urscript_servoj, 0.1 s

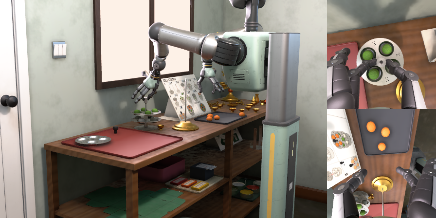R joints 127 59 -133 107 -75 15 -47, 489 -384 199, -1 0 -100, -100 0 1, 69, tips 0 -44 145, 23 101 131, 0 43 147, -23 101 131. L joints 106 8 -118 82 -51 -6 -120, 690 -16 181, 48 -14 -87, -27 -96 0, 16, tips 0 17 144, 23 -78 145, 0 -17 146, -23 -88 141. Torso joints 732. Base. Camera -721 1886 532, 55 -82 -17, -83 -56 0
servoj([2.2169, 1.0232, -2.3127, 1.8723, -1.3156, 0.2573, -0.8157]) # right
rq_move(116) # right
set_thumb([0.000, -0.044, 0.145]) # right
set_index([0.023, 0.101, 0.131]) # right
set_middle([0.000, 0.043, 0.147]) # right
set_ring([-0.023, 0.101, 0.131]) # right
servoj([1.8556, 0.1463, -2.0632, 1.4316, -0.8889, -0.1117, -2.0943]) # left
rq_move(223) # left
set_thumb([0.000, 0.017, 0.144]) # left
set_index([0.023, -0.078, 0.145]) # left
set_middle([0.000, -0.017, 0.146]) # left
set_ring([-0.023, -0.088, 0.141]) # left
set_torso([0.732])
set_base([0.000, 0.000, 0.0000])

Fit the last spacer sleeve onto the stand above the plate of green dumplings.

rq_move(115) # right
set_index([0.023, 0.104, 0.128]) # right
set_ring([-0.023, 0.103, 0.129]) # right
servoj([1.8564, 0.1470, -2.0630, 1.4328, -0.8894, -0.1125, -2.0938]) # left
rq_move(253) # left
set_thumb([0.000, 0.002, 0.138]) # left
set_middle([0.000, 0.006, 0.136]) # left
set_ring([-0.023, -0.089, 0.140]) # left
set_base([0.000, 0.000, 0.0004])
